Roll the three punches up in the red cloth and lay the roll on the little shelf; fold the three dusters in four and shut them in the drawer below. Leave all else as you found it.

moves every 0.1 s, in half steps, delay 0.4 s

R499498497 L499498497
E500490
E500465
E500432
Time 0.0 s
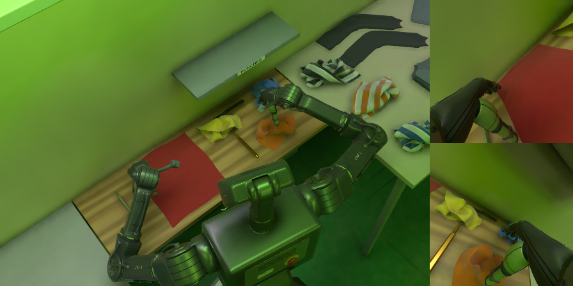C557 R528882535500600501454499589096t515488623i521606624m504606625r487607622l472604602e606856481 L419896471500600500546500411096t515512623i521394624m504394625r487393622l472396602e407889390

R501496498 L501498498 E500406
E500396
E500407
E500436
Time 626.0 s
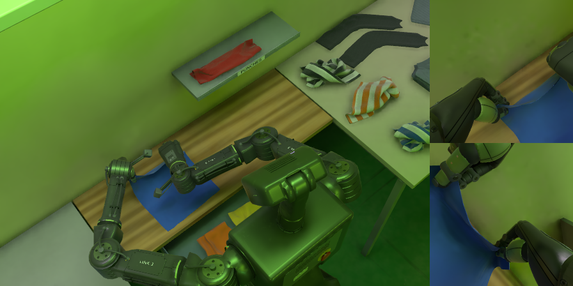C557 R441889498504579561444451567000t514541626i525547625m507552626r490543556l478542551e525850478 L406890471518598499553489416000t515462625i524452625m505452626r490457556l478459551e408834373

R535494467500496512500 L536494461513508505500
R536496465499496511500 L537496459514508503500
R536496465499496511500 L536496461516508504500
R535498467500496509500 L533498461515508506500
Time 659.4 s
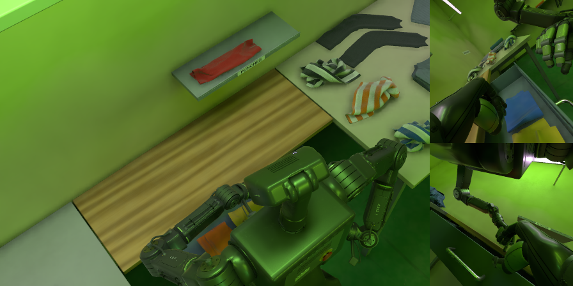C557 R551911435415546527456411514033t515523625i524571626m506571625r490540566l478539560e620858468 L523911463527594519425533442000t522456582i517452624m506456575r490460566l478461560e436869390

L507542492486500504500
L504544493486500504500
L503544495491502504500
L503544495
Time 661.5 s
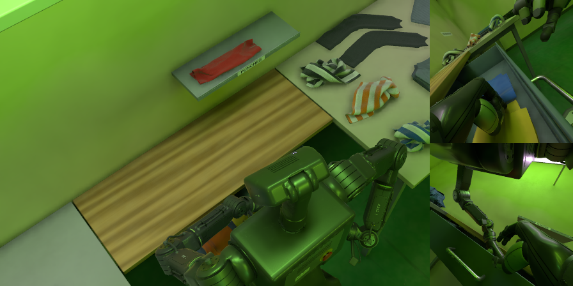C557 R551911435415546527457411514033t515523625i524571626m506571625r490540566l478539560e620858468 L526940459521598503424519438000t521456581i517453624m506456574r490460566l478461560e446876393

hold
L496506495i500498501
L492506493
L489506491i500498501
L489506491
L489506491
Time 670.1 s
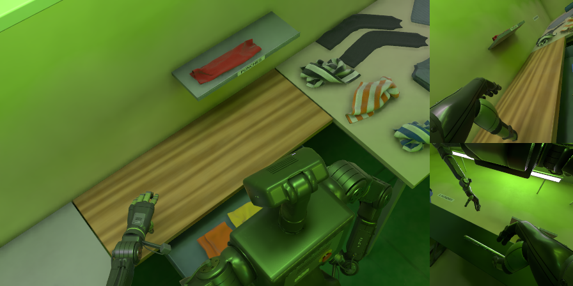C557 R542930429413527541476404511033t515523625i524571626m506571625r490540566l478539560e610881446 L429872428506588546488547412096t515511623i521398625m504397626r488397622l471401605e416822313

hold
hold
hold
hold
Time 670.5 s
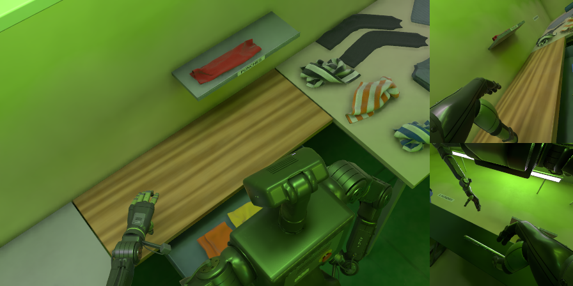C557 R542930429413527541476404511033t515523625i524571626m506571625r490540566l478539560e610881446 L429872428506588546488547412096t515512623i521394624m504394625r487393622l472396603e416822313

hold
R494504503
R487508507
R479508509
R475508511
R473506512
R476502510
R483500509
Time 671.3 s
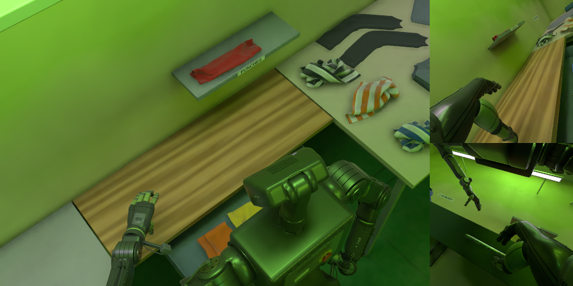C557 R540932430413527541476404511033t515523625i524571626m506571625r490540566l478539560e608882446 L429872428506588546488547412096t515512623i521394624m504394625r487393622l472396603e416822313

R489500508
R493500505
hold
hold
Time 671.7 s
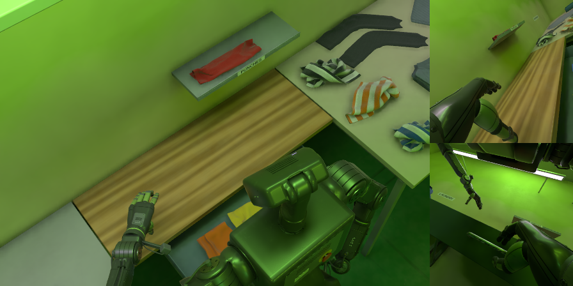C557 R535932432413527541476404511033t515523625i524571626m506571625r490540566l478539560e606883447 L429872428506588546488547412096t515512623i521394624m504394625r487393622l472396603e416822313

hold
Rt500506500i500494500m500495500
hold
Rt500506500i500494500m500495500
Rt500505500i500494500m500495500
Rt500505500i500494500m500495500
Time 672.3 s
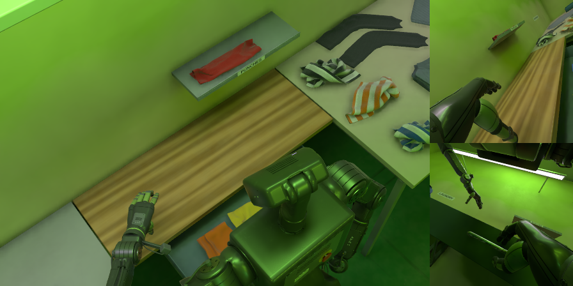C557 R534933433413527541476404511033t515523625i524570626m506571625r490540566l478539560e605884447 L429872428506588546488547412096t515512623i521394624m504394625r487393622l472396603e416822313

Rt500505500i500494500m500495500
Rt500505500i500494500m500495500
Rt500505500i500494500m500495500
Rt500505500i500493500m500495500
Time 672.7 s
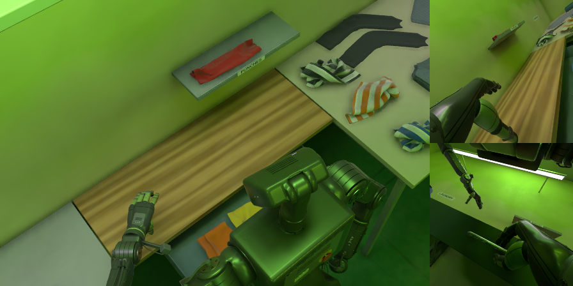C557 R534933433413527541476404511017t515531625i524562626m506563625r490540566l478539560e605884447 L429872428506588546488547412096t515512623i521394624m504394625r487393622l472396603e416822313

Rt500502500i500497500m500495500
Rt500500499i499498499m500495500
Rt500506498i499493498m500499499
Rt501518494i498489496m500496497r500500498l501500498
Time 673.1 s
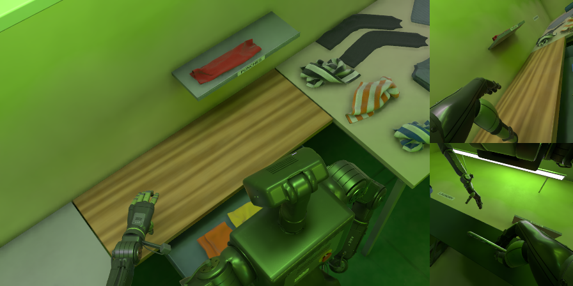C557 R534933433413527541476404511005t515536625i524556626m506557625r490540566l478539560e605884447 L429872428506588546488547412096t515512623i521394624m504394625r487393622l472396603e416822313

Rt503528489i496485494m499492495r500500497
Rt503531486i494482492m499490494r500500497l501500497
Rt503528487m499493496r500500497
Rr500500497l501500497
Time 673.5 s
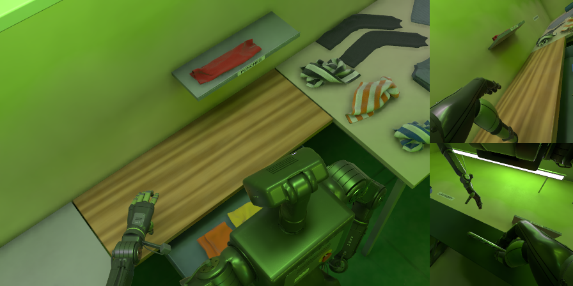C557 R534932433413527541476404512001t515537625i525554627m506552624r490540566l479539559e605884447 L429872428506588546488547412096t515512623i521394624m504394625r487393622l472396603e416822313

Rm500497499r500500497
Rm500498499r500500497l500500498
Rr500501497l500500498
hold
